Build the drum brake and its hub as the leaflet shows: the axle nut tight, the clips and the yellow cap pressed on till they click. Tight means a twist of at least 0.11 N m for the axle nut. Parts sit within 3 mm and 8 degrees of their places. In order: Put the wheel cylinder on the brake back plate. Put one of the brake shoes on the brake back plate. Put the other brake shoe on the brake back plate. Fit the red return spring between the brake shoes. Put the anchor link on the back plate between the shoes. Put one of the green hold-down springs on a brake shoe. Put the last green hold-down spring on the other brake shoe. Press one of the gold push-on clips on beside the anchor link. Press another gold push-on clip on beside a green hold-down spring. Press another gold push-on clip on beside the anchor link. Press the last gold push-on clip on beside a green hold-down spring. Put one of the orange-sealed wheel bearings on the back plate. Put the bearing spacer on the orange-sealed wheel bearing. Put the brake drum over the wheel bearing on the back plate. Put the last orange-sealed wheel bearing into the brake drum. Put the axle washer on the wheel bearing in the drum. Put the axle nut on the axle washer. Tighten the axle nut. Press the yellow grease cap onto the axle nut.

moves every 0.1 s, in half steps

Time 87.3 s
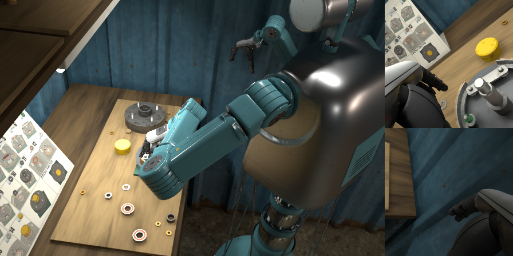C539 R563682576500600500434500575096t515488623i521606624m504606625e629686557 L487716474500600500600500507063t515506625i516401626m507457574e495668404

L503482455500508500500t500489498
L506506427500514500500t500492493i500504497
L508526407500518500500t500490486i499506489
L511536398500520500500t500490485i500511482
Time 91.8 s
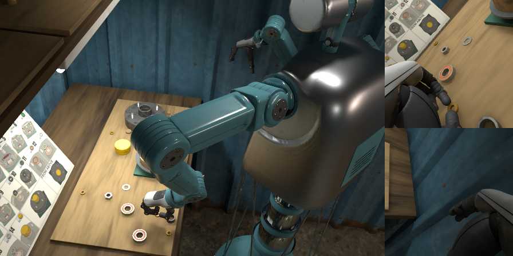C539 R563682576500600500434500575096t515488623i521606624m504606625e629686557 L490731424500600500596500472004t517467606i518441607m507456566e495624384

L476432587500504500500
L470460610500504500500
L467478622502506500500
L468484624502506500500
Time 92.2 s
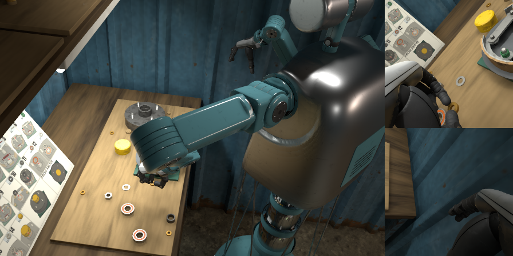C539 R563682576500600500434500575096t515488623i521606624m504606625e629686557 L484723447500600500595500469004t517466606i518440607m507456566e494625385

L468486624500506500500
L465486623
L467488618500506502500e502630554
L470494610500506502500e498608571
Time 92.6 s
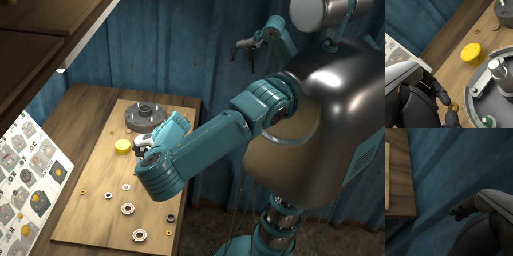C539 R563682576500600500434500575096t515488623i521606624m504606625e629686557 L477720473500600500594500465003t517466606i518441607m507456566e495653390

L480512577e500574556
L492528537502502500500
L497522510
L500510502
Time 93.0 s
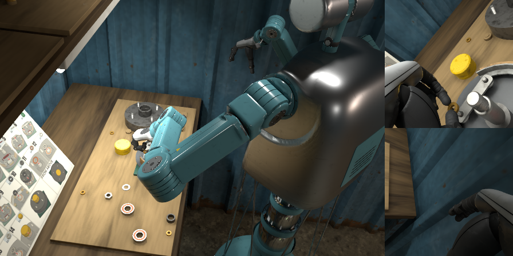C539 R563681576500600500434500575096t515488623i521606624m504606625e629686557 L475724481500600500593500464003t517466606i518440607m507456566e495664399

L500502500t500499500
Lm500500501
Lm500501502
hold
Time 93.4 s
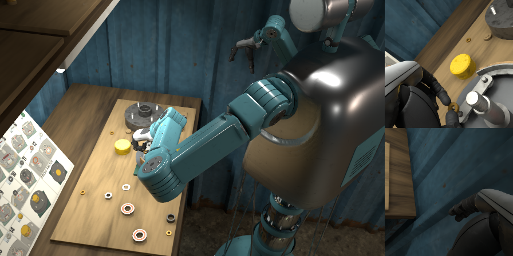C539 R563682576500600500434500575096t515488623i521606624m504606625e629686557 L475724481500600501593500464003t517467606i518441607m507456567e495664399

hold
L500502500
L500504500
L500506498
L500508498
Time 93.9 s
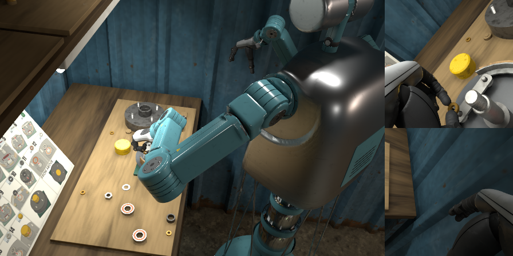C539 R563682576500600500434500575096t515488623i521606624m504606625e629686557 L475725481500600501593500464003t517467606i518441607m507457568e495664399

L498510498
L500510498
L500508498
L500506498
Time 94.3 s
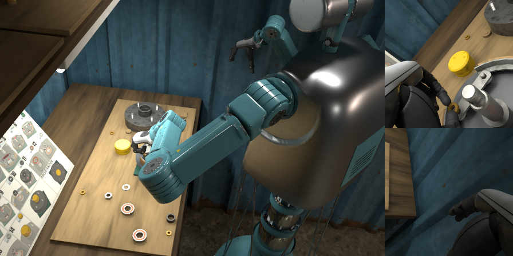C539 R563682576500600500434500575096t515488623i521606624m504606625e629686557 L475727480500600501593500464003t517467606i518441607m507457568e496665398

L500506498
L500508500
L500508500
L500510500
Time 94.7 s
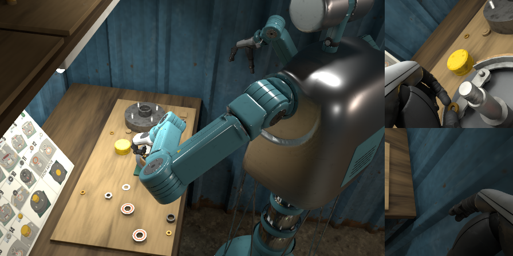C539 R563682576500600500434500575096t515488623i521606624m504606625e629686557 L475728480500600501593500464003t517467606i518441607m507457568e496665398

L500510500
L500510500
L500514498
L500514498
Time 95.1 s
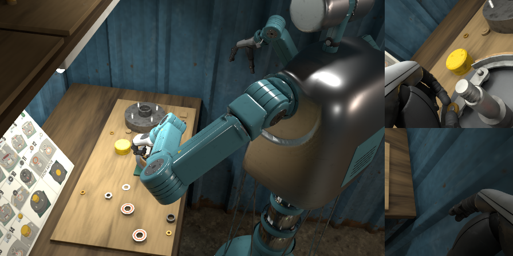C539 R563681576500600500434500575096t515488623i521606624m504606625e629686557 L475729480500600501593501464003t517467606i518441606m507457568e497666399

L498502500500500500500t501498499
Li500503500
Lt502498499m500499499
hold
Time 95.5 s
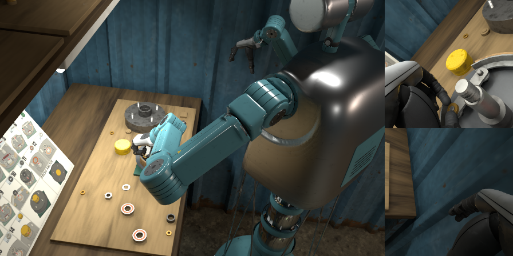C539 R563682576500600500434500575096t515488623i521606624m504606625e629686557 L475729480499600501593501464004t517467606i518441607m507456567e497666398

hold
hold
L500500500
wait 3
Lt501497499
Lt501498499i500501499
L498502498t500499500i500501500
Lt500501500i500499500
L498500498498500498500t500502500i500498500
Lt500503501i500497500
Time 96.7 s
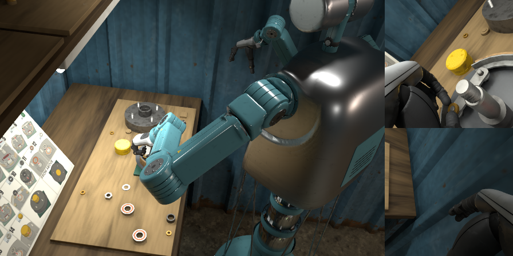C539 R563682576500600500434500575096t515488623i521606624m504606625e629686557 L475729480500600500593500464005t517468606i518440607m507456567e496666399

Lt500502500
Li499497501
Li499497501
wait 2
L500502498
Li499497501
hold
L498502498500498500500
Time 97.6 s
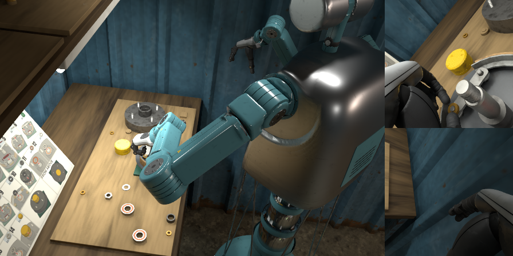C539 R563682576500600500434500575096t515488623i521606624m504606625e629686557 L475729480500600500593500464008t517470606i518437607m507456567e496666399

hold
hold
L498484498500500500500
L496468502
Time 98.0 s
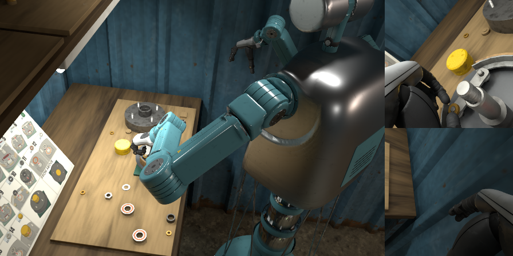C539 R563682576500600500434500575096t515488623i521606624m504606625e629686557 L475727480500600500593500464009t517470606i518436608m507456567e496665398

L482466520m500500501
L464478542500502500500i500501500m500501504
L445496565500504500500m500501505
L432512578500504500500m500500505
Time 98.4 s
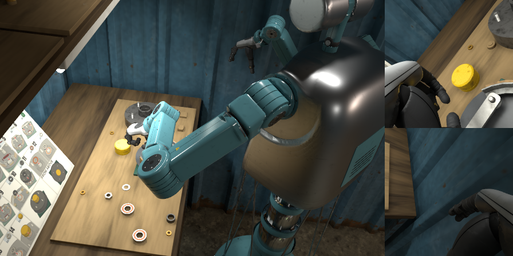C539 R563682576500600500434500575096t515488623i521606624m504606625e629686557 L468723488500600500593500463009t517470606i518436608m507457570e494668405

L427520585500504500500
L425520587500504500500m500500502
L425520587500506500500e491510598
L427522585m500500501
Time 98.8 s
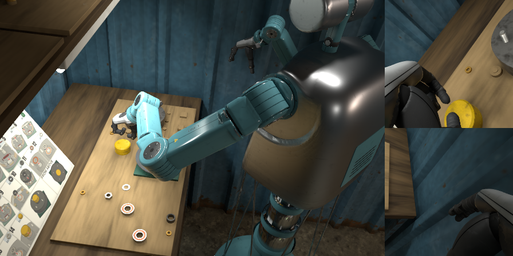C539 R563682576500600500434500575096t515488623i521606624m504606625e629686557 L454727504501600499592499461009t517470606i518436608m507456573e493673426

L427520583500504502500
L433520580500504502500
L447514562502504502500
L466510540
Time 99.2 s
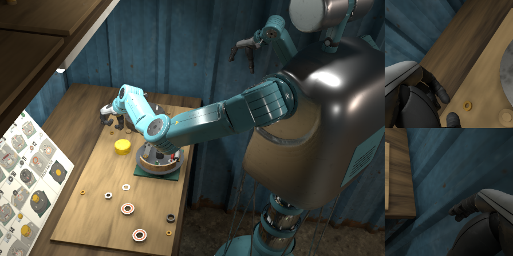C539 R563682576500600500434500575096t515488623i521606624m504606625e629686557 L439731523502600499590498457009t517470606i518436608m507456574e494671448

L482504518
hold
L498502500500500502500
L500502500
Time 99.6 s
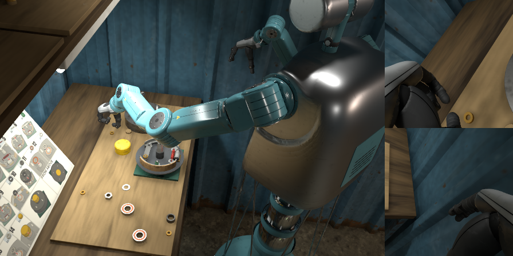C539 R563682576500600500434500575096t515488623i521606624m504606625e629686557 L436732525501600499590499457009t517470606i518436608m507456574e494670453

L500502500t500503500i500497500
L500514500t500504500i500496500
L502530502500500502500
L502544502500502502500
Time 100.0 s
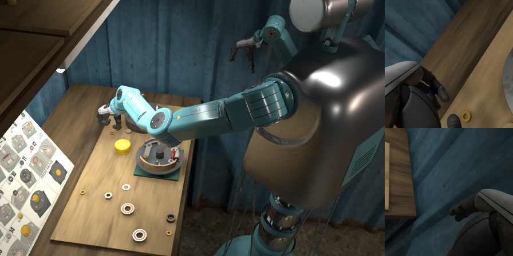C539 R563682576500600500434500575096t515488623i521606624m504606625e629686557 L436735525500600499590500457014t517473606i518433608m507456574e495671454

L502550502
L500540500
L500522500
L500508500
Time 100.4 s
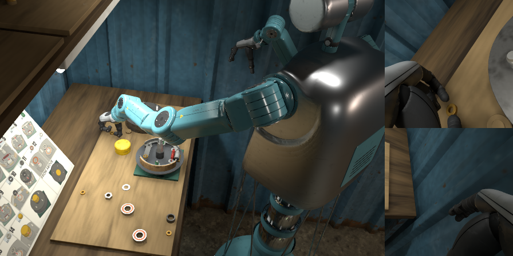C539 R563682576500600500434500575096t515488623i521606624m504606625e629686557 L436743525500600500590500456014t517474606i518433608m507456574e498672458

hold
hold
Lt500495500i500505500
hold
hold
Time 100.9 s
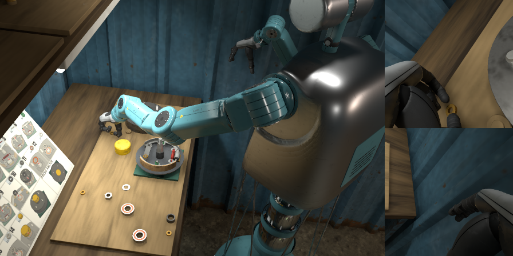C539 R563682576500600500434500575096t515488623i521606624m504606625e629686557 L436743526500600500590500456010t517471606i518436607m507456574e498672458

Li500505500
Lt500498500
Lt500498500i500504501
Lt500497500i500504501
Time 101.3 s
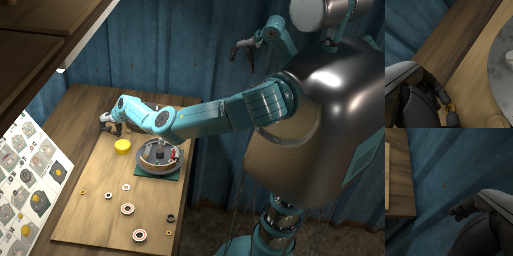C539 R563682576500600500434500575096t515488623i521606624m504606625e629686557 L436743526500600500590500456005t517468607i518440608m507456574e498672458

Lt500500499i500501499
Lt501499498i501502498m500500497
hold
Lt500497499i500503499m500500497
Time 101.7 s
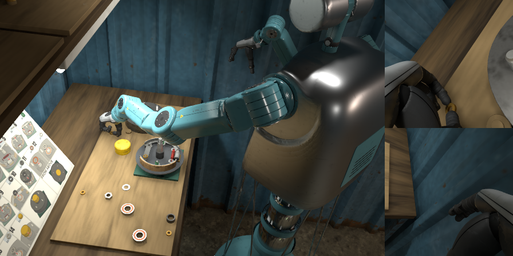C539 R563682576500600500434500575096t515488623i521606624m504606625e629686557 L436743525500600500590500456004t518468606i519441607m507456572e498672458

Lt500498500i500503500m500500497
Lm500500497
Lm500500497
Lm500500497
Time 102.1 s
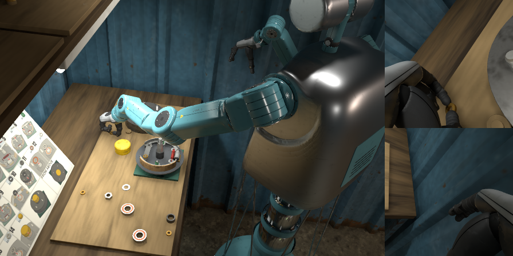C539 R563682576500600500434500575096t515488623i521606624m504606625e629686557 L436743526500600500590500456004t517467606i518441608m507456568e498672458

L500494500
L500476498
L515456492500498500500
L544446481500496500500e482508428
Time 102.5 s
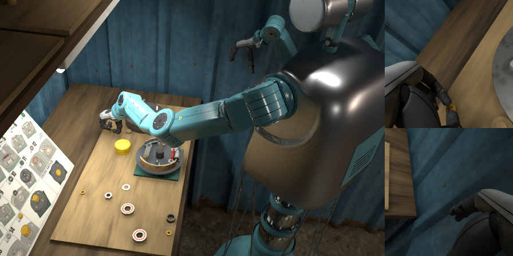C539 R563682576500600500434500575096t515488623i521606624m504606625e629686557 L438738525500600500590500457004t518467607i518441608m507456566e496673453

L571452468500494500500
L592462459500492500500
L604468456500490498500
L607468454500488498500
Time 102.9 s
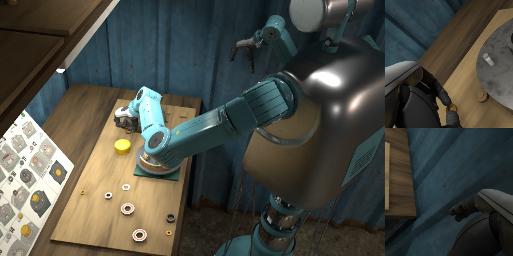C539 R563682576500600500434500575096t515488623i521606624m504606625e629686557 L456729517499600500592501462004t518467607i518441608m507456566e495676435

L607468452500490498500e508510445
L605470452500490498500e509508455
L602474454498490498500e512510466
L596478459498490498500e515514476
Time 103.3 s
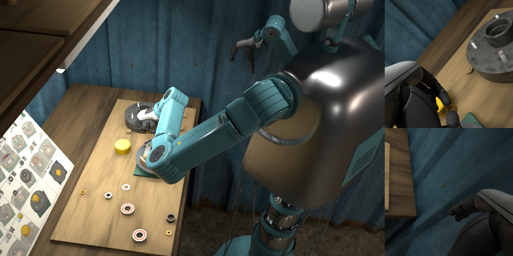C539 R563682576500600500434500575096t515488623i521606624m504606625e629686557 L478723506499600501595501469004t518467607i518441608m507456566e498679425

L575494467498492498500e514516484
L544516481
L519524492
hold
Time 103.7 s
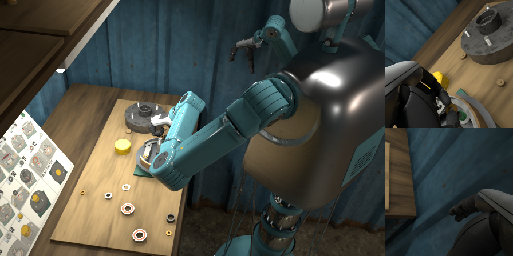C539 R563682576500600500434500575096t515488623i521606624m504606625e629686557 L489724502500600500596500472004t518467607i518441608m507456566e500682422

hold
hold
L500502500
L500504500
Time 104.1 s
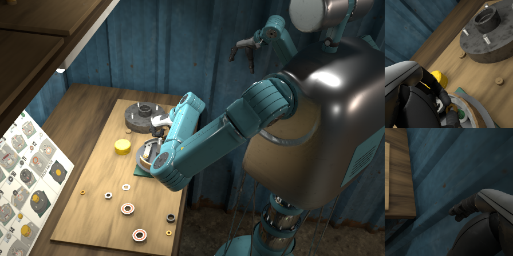C539 R563682576500600500434500575096t515488623i521606624m504606625e629686557 L489725502500600500596500472004t518467607i518441608m507456566e501682422

L502508500
L502508500
L500508500
L500506500
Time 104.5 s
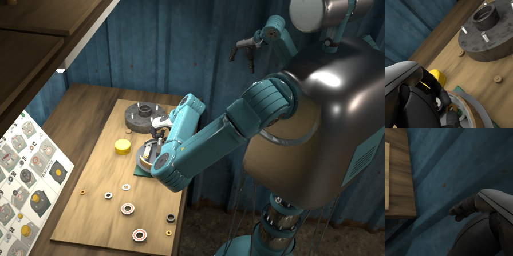C539 R563682576500600500434500575096t515488623i521606624m504606625e629686557 L489726502500600499596500472004t518467607i518441608m507456566e501682422

L500506500
L500508500
L500510500
L500508500
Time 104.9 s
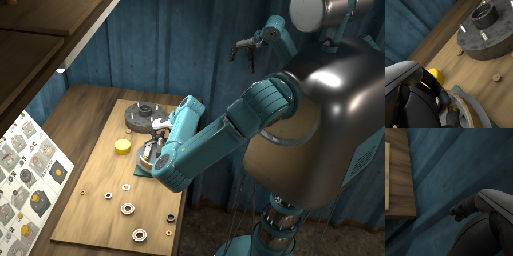C539 R563682576500600500434500575096t515488623i521606624m504606625e629686557 L489728502500600500596500472004t518467606i518441608m507456566e501683422

L500510500
L500512500
L500514500
hold
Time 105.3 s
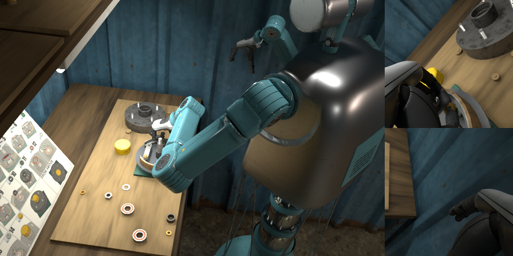C539 R563682576500600500434500575096t515488623i521606624m504606625e629686557 L489729502500600500596500472003t518467606i518441607m507456566e502683422

hold
L500508500500500500500
hold
hold
L500504500t500499500i500502499
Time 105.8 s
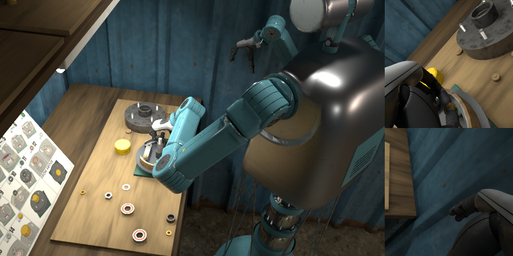C539 R563682576500600500434500575096t515488623i521606624m504606625e629686557 L489729502499600500596501473004t518467606i518441607m507456566e502683422

L500500500500500500500t500499500i500501500
Lt500501500i500499500
Lt500502500i500498500
Lt500503500i500498500
hold
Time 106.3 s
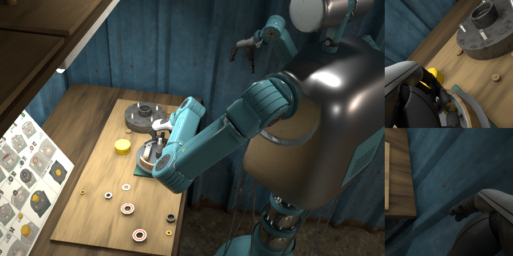C539 R563682576500600500434500575096t515488623i521606624m504606625e629686557 L489729502499600501596501473006t518469606i518439607m507456566e502683422

hold
Lt500499500i500498500
L500498500t500501500i499496500
L500480500t500504500i499492500m500500503
L496460500t499504500i499494500m500500506
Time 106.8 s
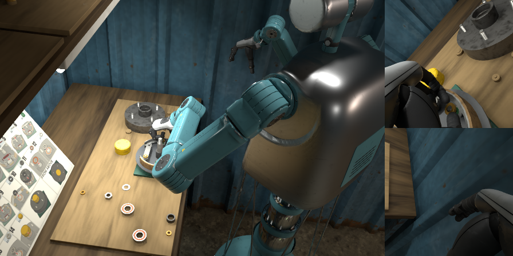C539 R563682576500600500434500575096t515488623i521606624m504606625e629686557 L489727502499600501596501473011t518471606i517434607m507456567e502683422

L480446500i499498500m500500506
L460446499i500501500m500500504
L430468486m500500503e472464483
L404496469e473458461
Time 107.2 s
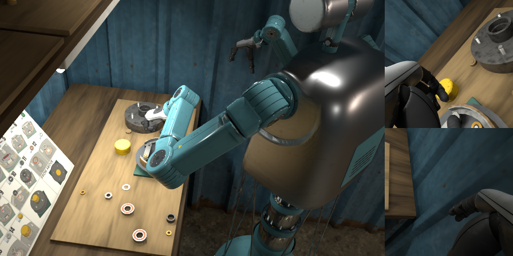C539 R563682576500600500434500575096t515488623i521606624m504606625e629686557 L481717501499600500596501473014t517474606i517433607m507456573e497678421

L403514442e481456438
L413520421e487452423
L420522412e493448420
L421522410e498446428
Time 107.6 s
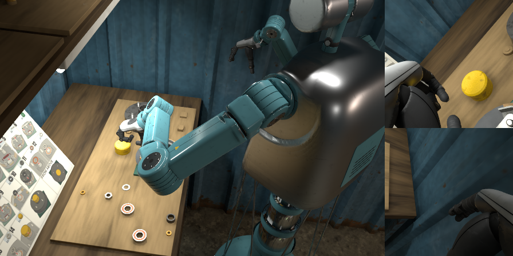C539 R563682576500600500434500575096t515488623i521606624m504606625e629686557 L461721486499600500596501473014t517474606i517433607m507456574e494667406

L423524410e499444438
L423524410500498500500
L421524410
L421524410
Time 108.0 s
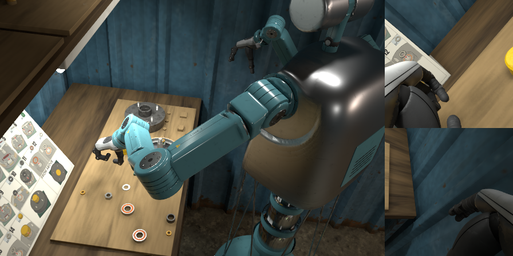C539 R563682576500600500434500575096t515488623i521606624m504606625e629686557 L444726467500600500596500473014t517474606i517433607m507456574e494656394

L423522410
L426520416
L442516434
L463512456
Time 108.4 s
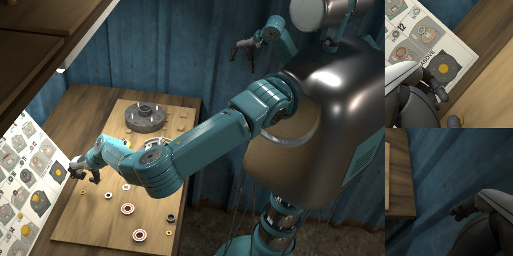C539 R563682576500600500434500575096t515488623i521606624m504606625e629686557 L429731450500600500596500473014t517474606i517433607m507456574e494651391

L481506478
hold
hold
hold
hold
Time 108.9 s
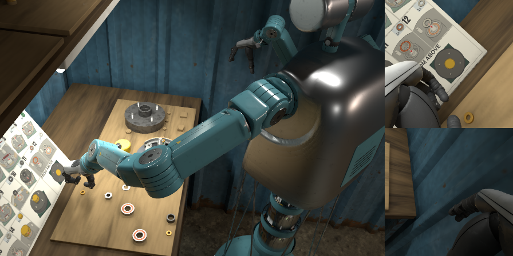C539 R563682576500600500434500575096t515488623i521606624m504606625e629686557 L427731447499600500596501473014t517474606i517433607m507456574e494651391

L500514502
L502530502
L502546502
L500552502498502498500
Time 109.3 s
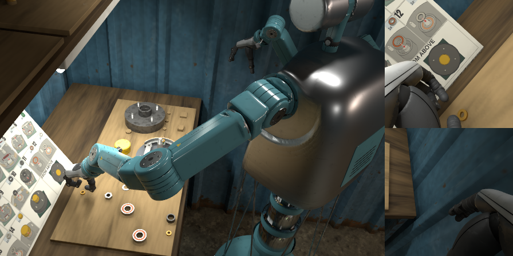C539 R563682576500600500434500575096t515488623i521606624m504606625e629686557 L427737447500600500596500473014t517474606i517433607m507456574e494655392

L500540502
L500524500500500500500
L500510500
hold
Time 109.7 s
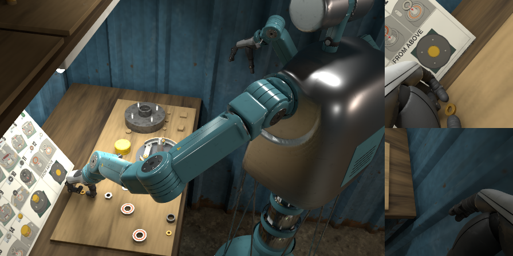C539 R563682576500600500434500575096t515488623i521606624m504606625e629686557 L427743447500600500596500473014t517474606i517433607m507456574e495660395

hold
Lt500498501i500502501
Lt501495501i501504501
Lt501495500
Li500505500
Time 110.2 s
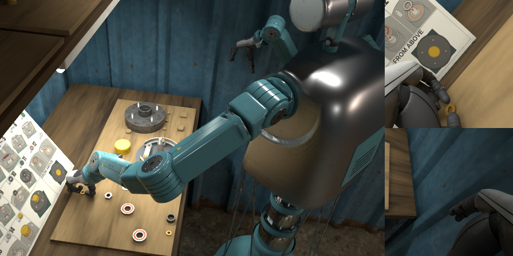C539 R563682576500600500434500575096t515488623i521606624m504606625e629686557 L427743447500600500596500473008t518469607i518436608m507456574e495660395

Li500505500
Lt500499500i500505500
Lt500498500i501505500
Li500500501
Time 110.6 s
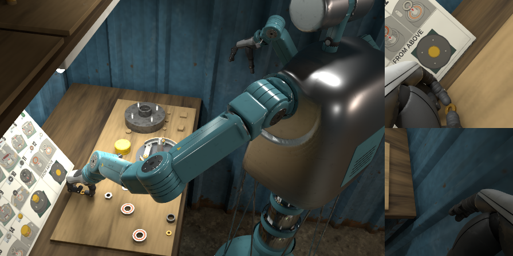C539 R563682576500600500434500575096t515488623i521606624m504606625e629686557 L427743447500600500596500473004t518468607i518441608m507456574e495660395

Lt500500499i500501499m499500499
Lt500499498i500502498m500500497
Lt500498499i500504499
Lm500500497
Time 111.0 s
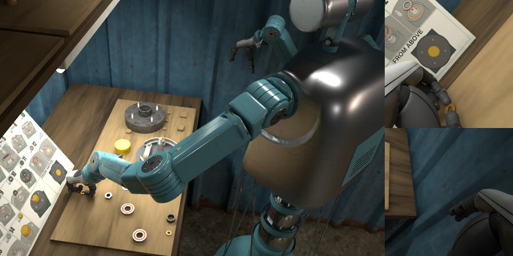C539 R563682576500600500434500575096t515488623i521606624m504606625e629686557 L427743447500600500596500473004t518468606i518441608m507456571e495660395

Lm500500497
Lm500500497
Lm500500497
L500500500
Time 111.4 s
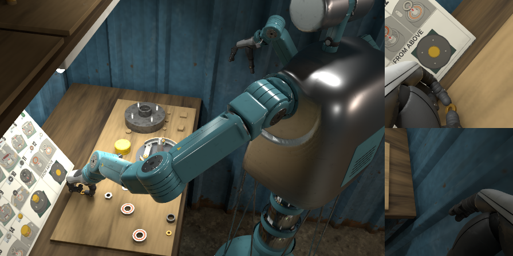C539 R563682576500600500434500575096t515488623i521606624m504606625e629686557 L427743447500600500596500473004t518467606i518441608m507456568e495660395

L500486500
L502468504
L517454522500496500500
L537454542500492500500
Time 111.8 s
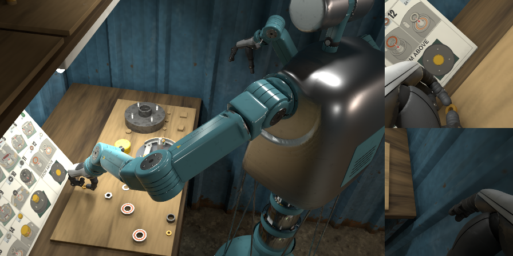C539 R563682576500600500434500575096t515488623i521606624m504606625e629686557 L430736450500600500597500475004t518467607i518441608m507456567e494656393

L556466564500486500500e497502506
L567476579500484500500
L572480588500484500500
L574482588500482500500
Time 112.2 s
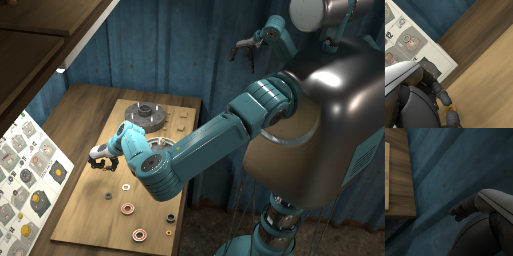C539 R563682576500600500434500575096t515488623i521606624m504606625e629686557 L444730467500600500599500486004t518467607i518441608m507456567e494660396

L574482586500482500500
L574482586500484500500
L574482586500484498500
L576484584498482498500e510552585
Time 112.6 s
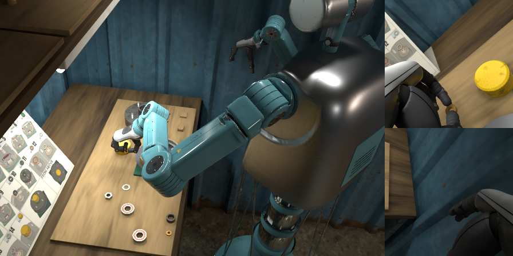C539 R563682576500600500434500575096t515488623i521606624m504606625e629686557 L460726485500600500600500499004t518467607i518441608m507456567e496673410

L579486578498480500500e514546589
L580486565500478500500e519540582
L567492539500480500500
L546498515500486500500
